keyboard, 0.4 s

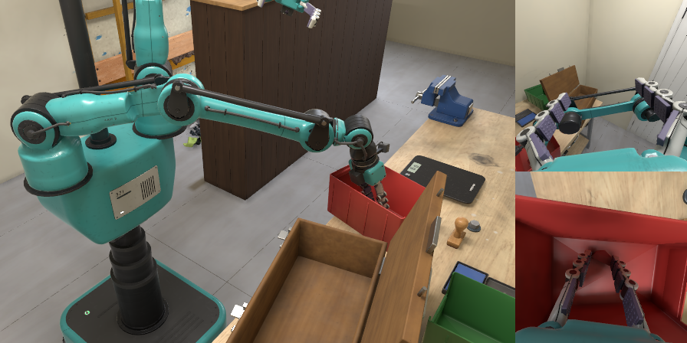R 328 766 968, 34 94 8, 50 -10 -86, 38. L 69 286 1093, -19 7 -98, -93 -34 15, 116. Camera 1677, 0 56 83, 100 0 0

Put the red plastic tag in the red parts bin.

R> z16
